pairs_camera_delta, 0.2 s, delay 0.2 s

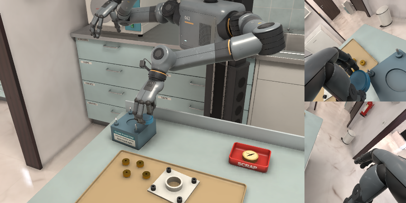R -202 -313 1363, 3 87 48, -78 32 -53, 96, tips 17 -13 122, 29 106 123, 6 107 125, -18 107 121. L -25 52 1089, 3 87 49, 53 -43 73, 46, tips 16 -13 123, 26 -77 125, 6 -76 125, -13 -42 56. Base. Camera 1570, -3 -87 -49

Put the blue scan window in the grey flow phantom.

R: position x=+0 y=+0 z=+0 rotation rx=+0.0 ry=+0.0 rz=-0.1 thumb thumb_x=+0 thumb_y=+0 thumb_z=+0 | L: position x=-44 y=-23 z=+46 rotation rx=+0.1 ry=+0.0 rz=+0.0 grip=-15 thumb thumb_x=+1 thumb_y=-14 thumb_z=-2 index index_x=-1 index_y=+7 index_z=-1 middle middle_x=+0 middle_y=+7 middle_z=-2 ring ring_x=+0 ring_y=+0 ring_z=+1 | base forward=+0 left=+0 turn_left=+0.0
